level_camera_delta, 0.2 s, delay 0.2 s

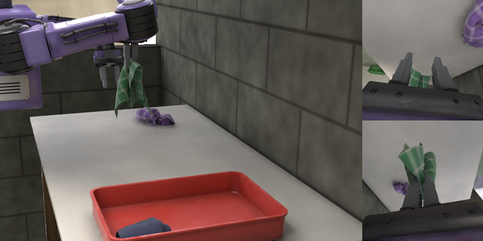R -160 274 1642, -7 99 14, -95 -2 -31, 11. L -251 390 1882, 20 83 -52, 94 0 35, 40. Base. Camera 550, 0 27 96, 100 -1 0

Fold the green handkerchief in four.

R497499507500496498497 L497499499498501500500 B500500500
